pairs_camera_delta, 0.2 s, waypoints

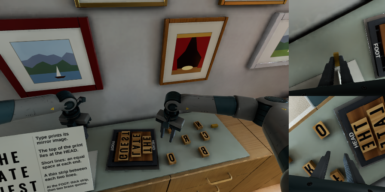R 122 227 740, 0 78 62, -85 -33 41, 41. L -326 217 731, 0 76 65, 99 6 -8, 15. Base. Camera 718, 0 -78 -62

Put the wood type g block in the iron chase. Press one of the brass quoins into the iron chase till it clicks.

R: position x=+74 y=-16 z=+23 rotation rx=-0.1 ry=+8.6 rz=+6.9 | L: position x=+71 y=-7 z=+10 rotation rx=+0.5 ry=-2.3 rz=-1.9 grip=-6 | base forward=+0 left=+0 turn_left=+0.0
